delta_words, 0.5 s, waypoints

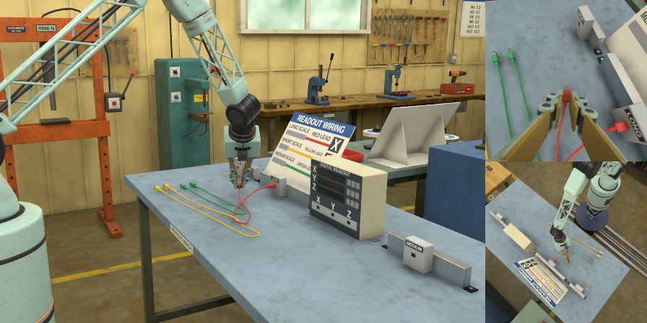R -16 484 1684, -5 84 54, 100 0 8, 15. Base. Camera 537, 0 24 97, 100 1 0

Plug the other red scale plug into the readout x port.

R right 58 up 53 near 120 tipaway 1 cw 29 tipleft 3 close 15 B500500500
